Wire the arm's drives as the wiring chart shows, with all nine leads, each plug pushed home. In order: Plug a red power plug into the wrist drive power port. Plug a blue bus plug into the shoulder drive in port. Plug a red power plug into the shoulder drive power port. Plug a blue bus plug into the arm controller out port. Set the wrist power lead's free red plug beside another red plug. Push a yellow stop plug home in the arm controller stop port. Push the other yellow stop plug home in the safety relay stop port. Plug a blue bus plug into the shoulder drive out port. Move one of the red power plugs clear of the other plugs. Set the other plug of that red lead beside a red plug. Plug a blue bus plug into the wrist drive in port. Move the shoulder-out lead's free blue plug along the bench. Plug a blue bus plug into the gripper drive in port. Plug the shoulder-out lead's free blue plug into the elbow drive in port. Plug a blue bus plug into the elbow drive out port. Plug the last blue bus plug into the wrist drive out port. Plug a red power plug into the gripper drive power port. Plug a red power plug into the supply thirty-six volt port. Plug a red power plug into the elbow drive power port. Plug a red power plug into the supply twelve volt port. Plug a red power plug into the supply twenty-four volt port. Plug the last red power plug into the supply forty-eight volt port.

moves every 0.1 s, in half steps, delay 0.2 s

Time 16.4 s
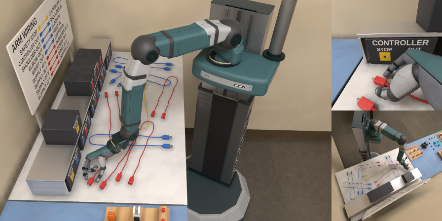C542 R428748429483572433403500525017t515524624i515569625m506543575e484626469

hold
Rt499500501
Rt499504500i500496500
hold
Rt499505500i500496500
Rt499504500i500496500
Rt499504500i500496500
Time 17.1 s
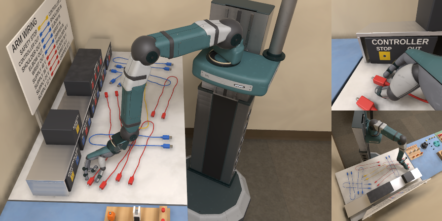C542 R428748429483572433403500525014t516526624i515566625m506543575e483627469

Rt499504500i500495500
Rt499504500i500495500
Rt499504500i500495500
Rt499500500i500499500
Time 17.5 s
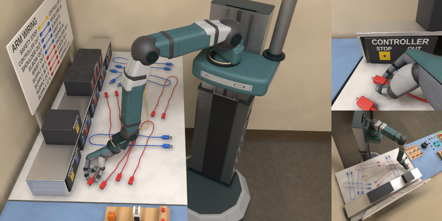C542 R428748429483572433403500525008t516530624i515562625m506543575e483627469

Rt500512496i502488496m500500498
Rt502524490i505477489m500500497
Rt502526490i505476489m500500497
Rt501516495i503484494m500500497
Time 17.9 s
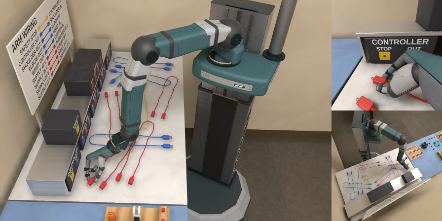C542 R428748429483572433403500525005t516532625i516559626m506543574e483627469

Rt500514496i502487495m500500497
R504488500m500500497
R508466499500498500500m500500497
R510450499
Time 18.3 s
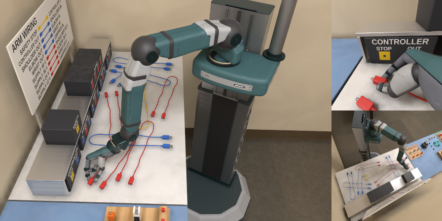C542 R428748429483572433403500525003t516533624i516558625m506544570e483627469

R512446499m500500497
R510460499
Rt502514495m500500497
Rm500500497
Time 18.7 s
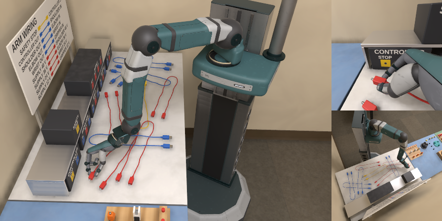C542 R430738429483572433403500524003t515533624i516558625m506544567e485618469

R500500498
Rm500501498
hold
hold
R500494518498504498500
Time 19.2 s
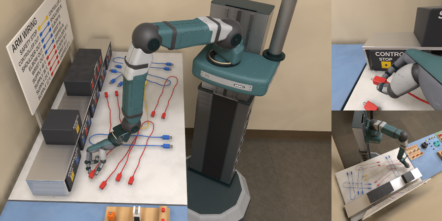C542 R431737429483572432403500524004t516533624i516558625m507545563e485616469

R501482548495514493500
R501472579493522489500
R501466597491526489500
R502470605489530487500t502517494i503483493
